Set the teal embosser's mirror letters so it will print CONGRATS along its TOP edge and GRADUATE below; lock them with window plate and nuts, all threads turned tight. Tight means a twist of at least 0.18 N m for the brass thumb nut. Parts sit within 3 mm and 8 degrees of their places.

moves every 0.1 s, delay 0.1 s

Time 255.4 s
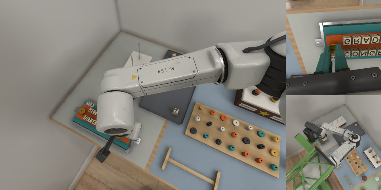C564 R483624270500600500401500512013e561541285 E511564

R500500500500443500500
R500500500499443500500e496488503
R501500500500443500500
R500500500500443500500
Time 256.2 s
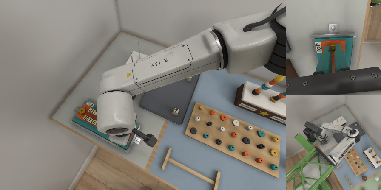C564 R483625271500600500472500404013e556531288 E511564

R500509500500539500500e505518497
R500509500500553500500e507522496
R500509500500558500500e507524495
R500509500500559500500
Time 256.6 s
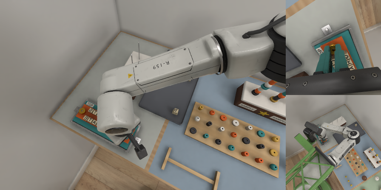C564 R483625271500600500419500442013e558537287 E511564

R500509501500558500500
R500509501500558500500
R500509501500559500500e507526492
R500509501500559500500e507528491
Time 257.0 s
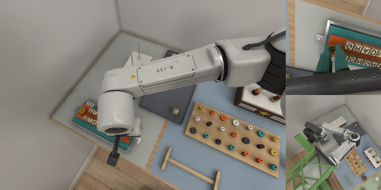C564 R483625270500600500402500522013e561544285 E511564

R500509501500558500500e506526491
R500509501500558500500e506526490
R500509501500559500500e505527489
R500509501500559500500e505528488
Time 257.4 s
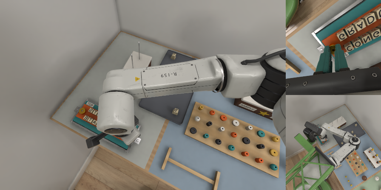C564 R483625270500600500451500587013e564553281 E511564

R500509502500559500500e504529487
R500509502500558500500e504529486
R500509502500558500500e503529485
R500509501500559500500e502530483
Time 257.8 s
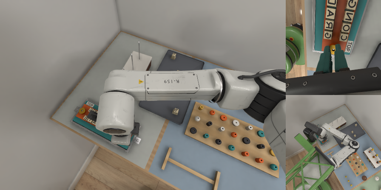C564 R483625270500600500532500595012e566563277 E511564

R500509501500559500500e502531482
R501509501500559500500e501531481
R501509501500559500500e500531479
R501509501500559500500e498531477
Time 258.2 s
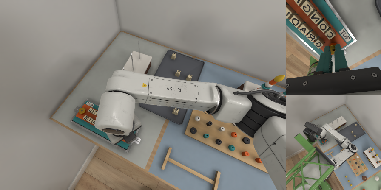C564 R483625270500600500587500549012e566571272 E511564

R501509501500559500500e497531476
R501509501500558500500e495531475
R501509501500558500500e494531473
R501509501500558500500e494526477
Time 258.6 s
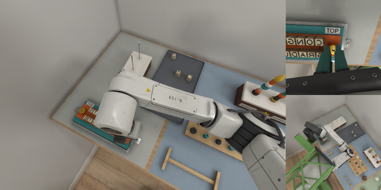C564 R483625270500600500591500458012e563586261 E511564

R501509501500557500500e497516485
R501509501500543500500e500507492
R501509501500521500500e501503495
Re502503496
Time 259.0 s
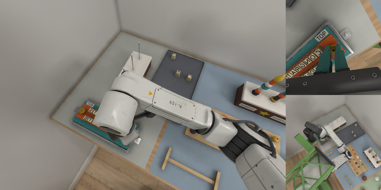C564 R483625271500600500553500415013e562589258 E511564

hold
hold
R501506500
R501501500e502495504
R501498500500489500500e506482516
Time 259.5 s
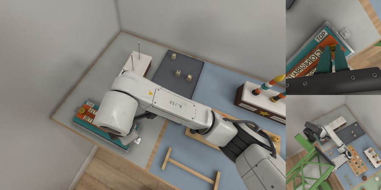C564 R483625270500600500553500415013e562588259 E511564

R500498500500469500500
R500499501500454500500
R500500500500447500500
R500500500500444500500
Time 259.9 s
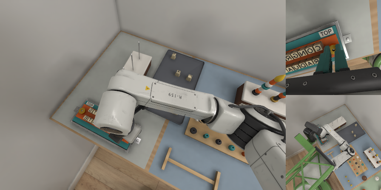C564 R483624270500600500591500459013e565577268 E511564

R500499500500444500500
R500499500500444500500
R500500500500443500500e501477513
R500500500499443500500
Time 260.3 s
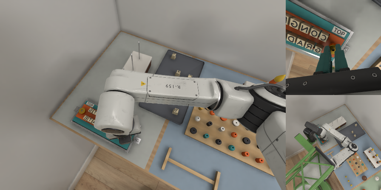C564 R483624271501600501591499541013e566566275 E511564

R500500500499443500500
R500500500500443501500
R500500500500443501500
R501500500500443500500e497480509
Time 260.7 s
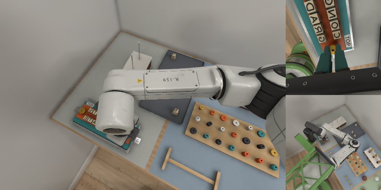C564 R483624271500600500530500595013e565555280 E511564

R500500500500444500500
R500499499500444500500
R500499500500443500500
R500500500500443500500e495482506
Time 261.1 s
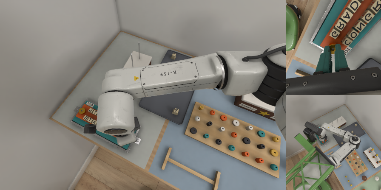C564 R483624270500600501450499586013e563546284 E511564

R500500500499443500500
R500500500500443499500
R500500500500443500500
R500500499500443500500e495486504
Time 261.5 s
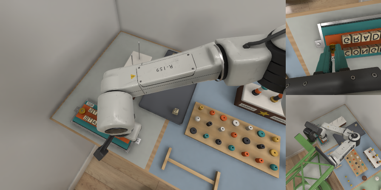C564 R483624270500600500402500520013e560538286 E511564

R501499500500443500500
R500499500500443500500
R500499500500443500500
R500500500500443500500
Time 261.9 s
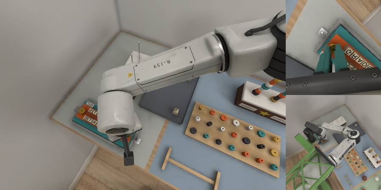C564 R483624270500600500420500440013e557532288 E511564

R500500500500443500500e495489502
R500502500500452499500
R500507500500474499500
R500509500500501500500
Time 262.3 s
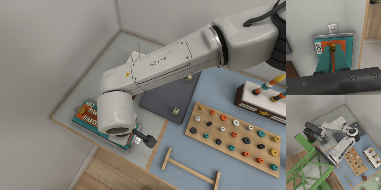C564 R483625271500600500472500404013e554528289 E511564

R500509500500529500500
R500509500500549500500
R500509500500557500500e508523496
R500509500500558500500
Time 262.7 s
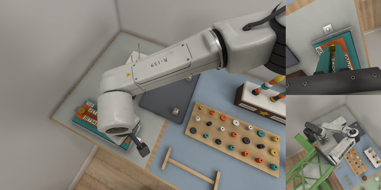C564 R483625271500600500424500435013e557533288 E511564

R500509500500558500500
R500509501500559500500
R500509501500559500500
R500509501500558500500e507526493
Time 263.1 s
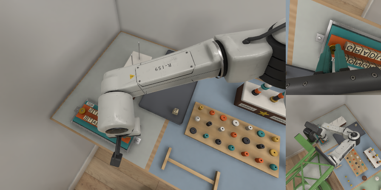C564 R483625270500600500401500514013e560539286 E511564

R500509501500558500500e507527492
R500509501500559500500e507528491
R500509502500559500500
R500509502500559500500
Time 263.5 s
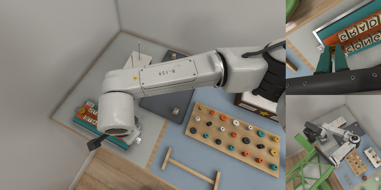C564 R483625270500600500444500583012e563548283 E511564

R500509502500559500500
R500509502500558500500
R500509502500558500500e505530486
R501509502500559500500e505532484
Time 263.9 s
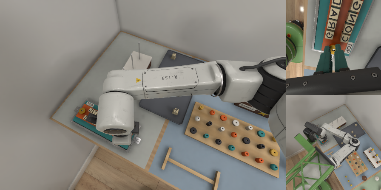C564 R483625270500600500524500597012e565558280 E511564

R501509502500559500500e504531484
R501509501500559500500e503530484
R501509501500559500500e502530482
R501509501500559500500e501531480
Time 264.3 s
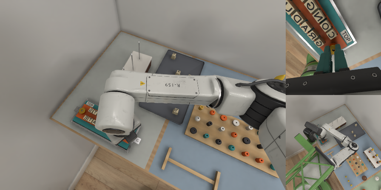C564 R483625270500600500588500547012e566568274 E511564

R501509501500559500500e500531479
R501509501500558500500e499531478
R501510501500558500500e498531476
R501510501500559500500e496531474
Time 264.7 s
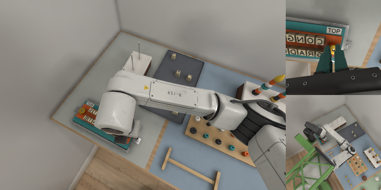C564 R483625271500600500594500466012e565580266 E511564

R501510500500559500500e494531473
R501510500500550500500e494527476
R501510500500529500500
hold
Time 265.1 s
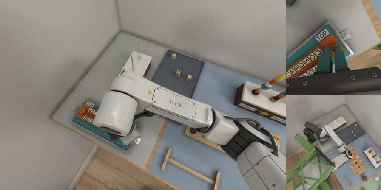C564 R483625271500600500554500416012e562589258 E511564

hold
R501504500
R501500500500498500500e504491508
R501499500500481500500e508478518
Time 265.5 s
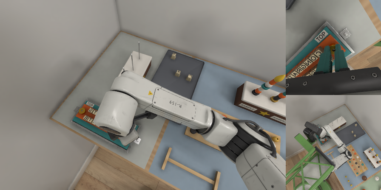C564 R483625270500600500554500416013e563588259 E511564

R501499500500462500500
R500499500500451500500
R500499500500446500500
R500499500500444500500
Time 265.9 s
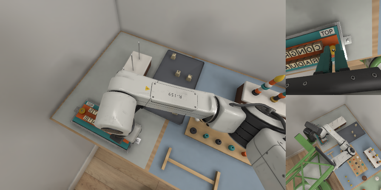C564 R483625270500600500594500467013e565576269 E511564

R500500500500443500500
R500500500500443500500e501476515
R500500500499443500500
R500500500499443500500
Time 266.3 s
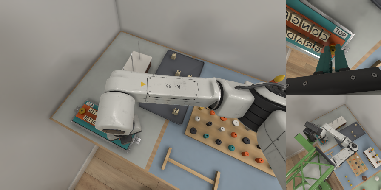C564 R483625270500600500588500548013e566565276 E511564

R500499500500444500500
R500499500500444501500e498479510
R500500500500443501500
R500500500500443500500
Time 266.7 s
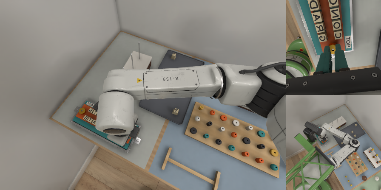C564 R483624271500600500523500597013e565555281 E511564

R500500499500443500500
R500500500499443500500e495481507
R500500500500443500500
R500500500500443500500
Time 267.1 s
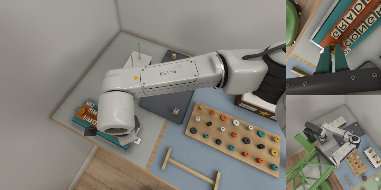C564 R483625271500600500443500582013e562546284 E511564

R500500500500443500500e494484505
R500499500500444500500
R500500500500443500500
R500499500500443500500
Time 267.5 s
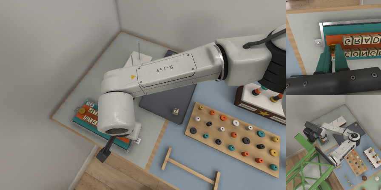C564 R483625271500600500401500512013e560538286 E511564

R500500500500443500500
R500500500500443500500e494487503
R500500499500443499500
R500499500500443499500
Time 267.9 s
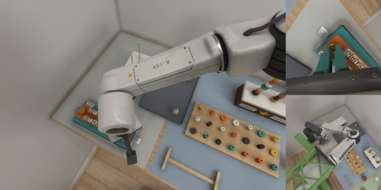C564 R483625271500600500425500434013e556532288 E511564

R500500500500444500500
R500503500500460500500
R500508499500483500500
R500509500500513500500e504512499
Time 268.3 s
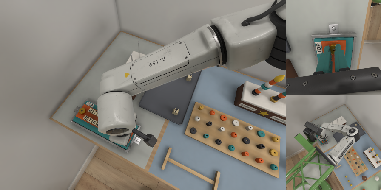C564 R483625271500600500472500404012e554528289 E511564

R500510500500539500500e506518498
R500510500500554500500e507521497
R500510500500558500500e507523496
R500510500500558500500
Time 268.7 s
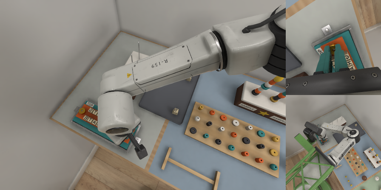C564 R483625271500600500419500442012e557534288 E511564

R500510501500558500500
R499510501500559500500
R499510501500559500500
R499510501501558500500e508526493
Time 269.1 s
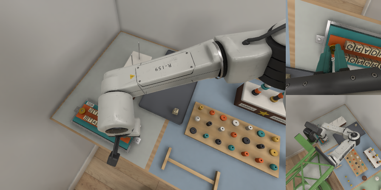C564 R483625270500600500402500522012e560540286 E511564

R500510501501558500500e508527492
R500510502500559500500e507527491
R500510502500559500500e507526491
R500510502500559500500e506527490
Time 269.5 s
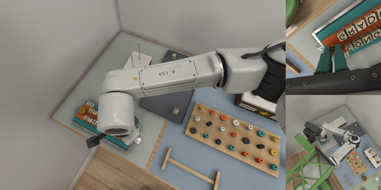C564 R483625270500600500451500587012e563549283 E511564

R500510502500559500500e506528489
R500510502500559500500e505529487
R500510502500558500500e505529486
R501510502500558500500e504529485
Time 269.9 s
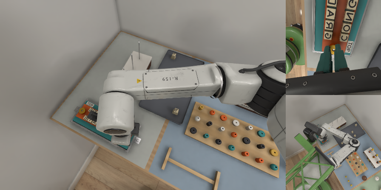C564 R483625270500600500532500595012e565559279 E511564

R501510502500559500500e504530484
R501510502500559500500e503530483
R501510502500559500500e502531481
R501510501500559500500e501532479
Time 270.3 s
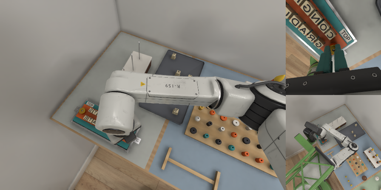C564 R483625270500600500592500539012e566570273 E511564

R501510501500559500500e500532478
R501510501500559500500e498532477
R501510501500559500500e497532475
R501510501500559500500
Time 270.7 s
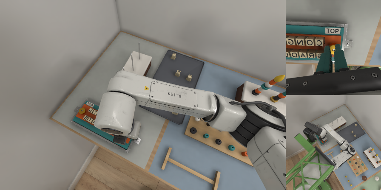C564 R483625271500600500591500458012e564581265 E511564

R501510501500558500500
R501510500500542500500
R501510500500520500500
hold
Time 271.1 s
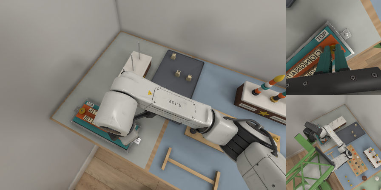C564 R483625271500600500553500415012e562589258 E511564

hold
R501505500
R501500500500497500500e504492507
R501499500500481500500e508480518
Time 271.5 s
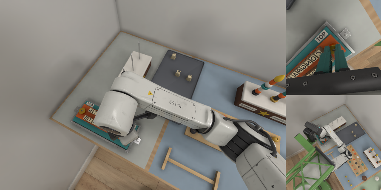C564 R483625271500600500554500416013e563588259 E511564

R501499500500462500500
R500499500500451500500
R500499500500446500500
R500500500500444500500
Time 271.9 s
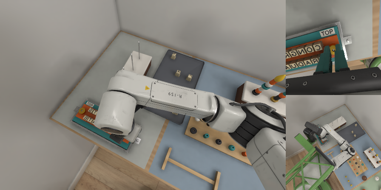C564 R483625271500600500594500467013e565576269 E511564

R500500500500443500500
R500500499500443500500e502476514
R500500499499443500500
R500500500499443500500
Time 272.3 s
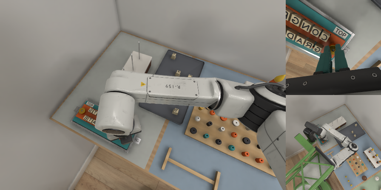C564 R483625270500600500588500548013e566565276 E511564

R500500501500444500500
R500499500500444501500e499478510
R500499499500443500500
R500500500500443500500
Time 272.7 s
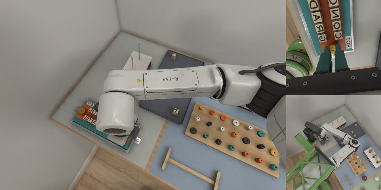C564 R483625270500600501523499597013e564555281 E511564

R500500500499443500500e496481508
R501500500499443500500
R500500500500443500500
R500500500500443500500
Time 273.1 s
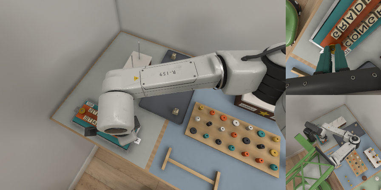C564 R483625271500600500442500582013e562546284 E511564

R500500500500443500500
R500499500500443500500e495486504
R500499500500443500500
R500500499499443500500
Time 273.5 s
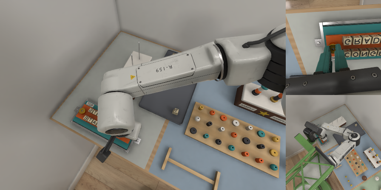C564 R483625271500600501401500511013e559539286 E511564

R500500500499444500500
R500500500500444500500
R500500500500443500500
R500500500500443500500
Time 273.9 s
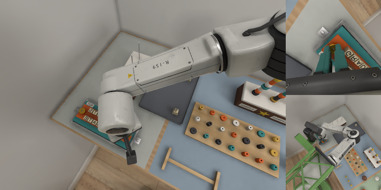C564 R483625271500600500425500434013e556532288 E511564

R500500500500444500500e494489502
R500503499500460500500
R500508499500483500500
R500510500500513500500
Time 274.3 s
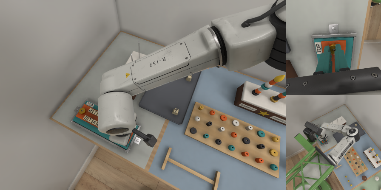C564 R483625271500600500472500404013e554529289 E511564

R500510500500541500500
R500510500500556500500
R500510500500561500500e509524496
R500510500500562500500e509526495
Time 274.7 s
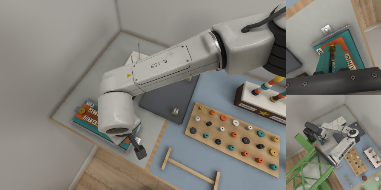C564 R483625271500600500417500445013e557533288 E511564

R500510500500561500500e508527494
R500510501500561500500
R500510501500562500500
R500510501500562500500
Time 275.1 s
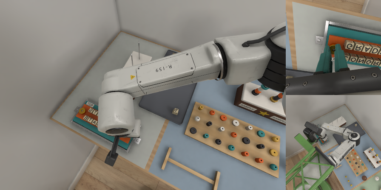C564 R483625270500600500404500529012e560541286 E511564

R500510501500561500500
R500510501500561500500e507529490
R500510502500562500500e507531489
R500510502500562500500e506530488
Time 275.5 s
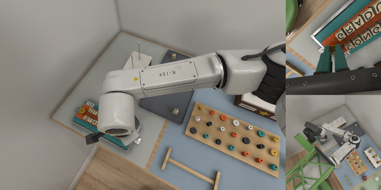C564 R483625270500600500462500592012e563550283 E511564

R500510502500562500500e505528488
R500510502500562500500e505530486
R500510502500562500500e505531485
R501511502500562500500e504532483
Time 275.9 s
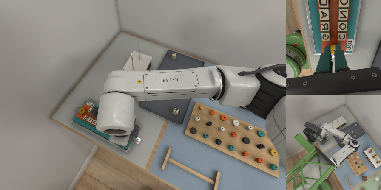C564 R483625270500600500548500588012e565561278 E511564

R501513502500561500500e503533481
R501514502500561500500e502534479
R501515502500562500500e501535478
R501515501500562500500e500535476
